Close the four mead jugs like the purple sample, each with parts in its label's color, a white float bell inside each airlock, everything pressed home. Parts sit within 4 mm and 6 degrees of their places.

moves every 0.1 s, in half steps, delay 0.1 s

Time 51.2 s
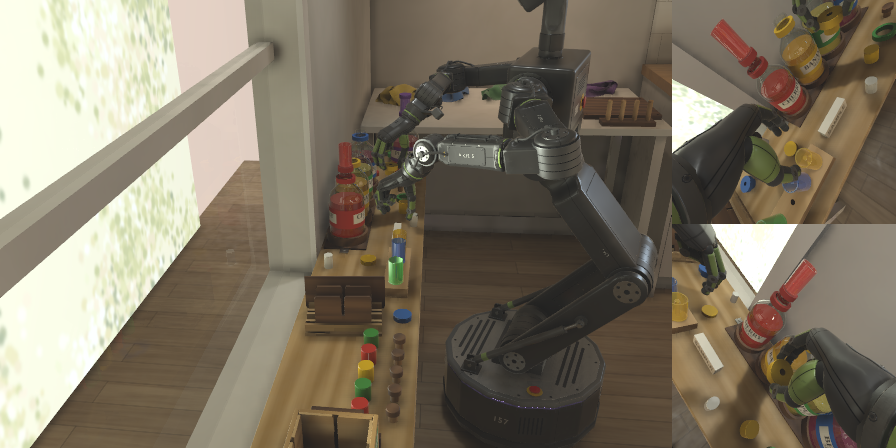C525 R526650678488599496406488467035t515520624i524570625m506571625r491541557l479541553e584606760 L531669617500600500575500433056t515489624i523418626m506418625r490459566l478461560e607606555

R436432510497504510500e494442483 L504506499e496492501
R423450510497504510500e495456479
R417468510497504510500r500502499
R429486510496502508500
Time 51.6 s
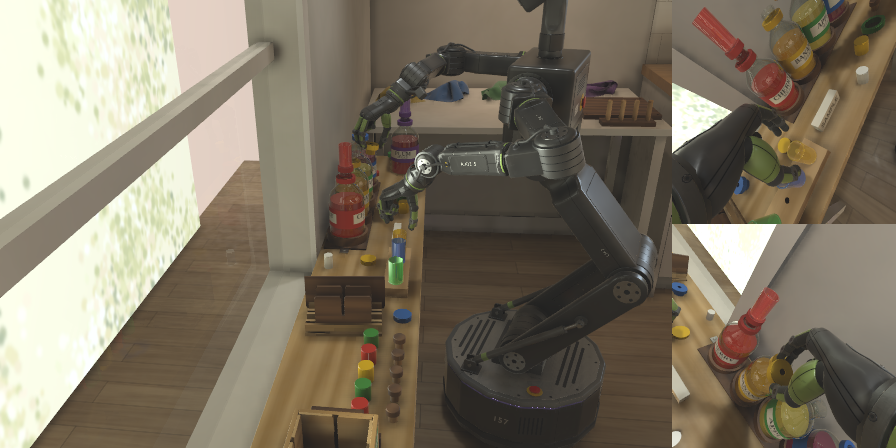C525 R510637680482598495406481470035t515520624i524570625m506571625r490541557l478541551e582598755 L531672617500600500573500432056t515489624i523418626m506418625r490459566l478461560e607606555

R448498508498502507500
R472504505
R493502505499500503500
hold
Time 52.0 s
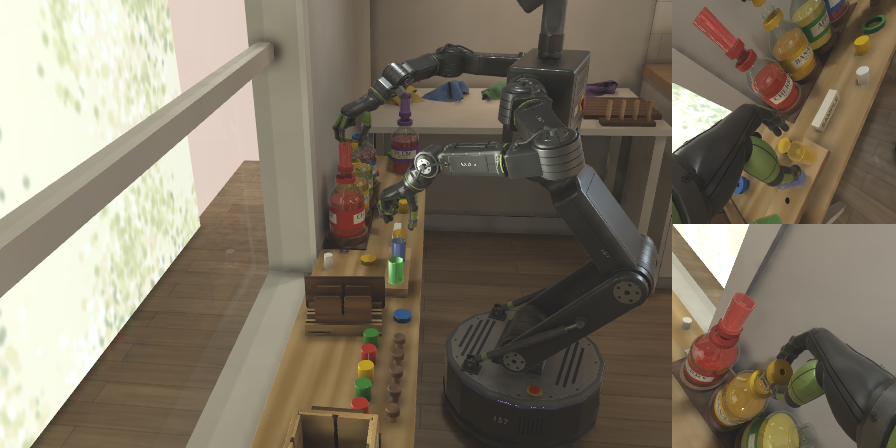C525 R500637681479598494407478471035t515520624i524570625m506571625r490543556l478541551e582599753 L531672617500600500573500432056t515489624i523418626m506418625r490459566l478461560e607606555

hold
hold
hold
L501498502
hold
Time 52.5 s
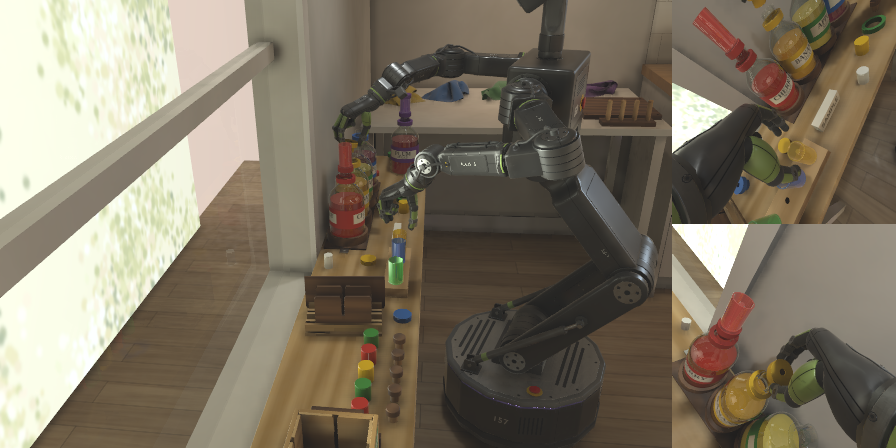C525 R500637682478597493407477471035t515520624i524570625m506571625r490543556l478541551e582599753 L531671617500600500573500432056t515489624i523418626m506418625r490459566l478461560e607606555

L501498502
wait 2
R504502499
R506508498
R506512498498500501500
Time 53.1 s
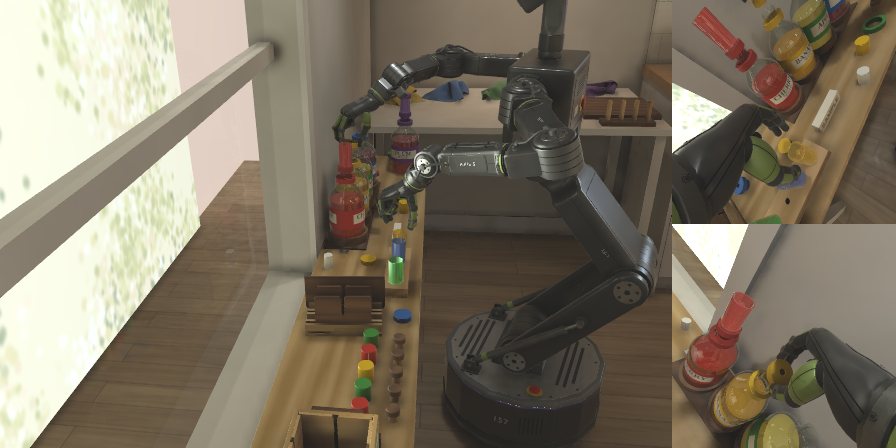C525 R501638681479597493407478471035t515520624i524570625m506571625r490543556l478541551e582599753 L531672617500600500573500432056t515489624i523418626m506418625r490459566l478461560e607606555

R504512501
R508506504499500498500
R510500505502500493500
R503498501507500483500
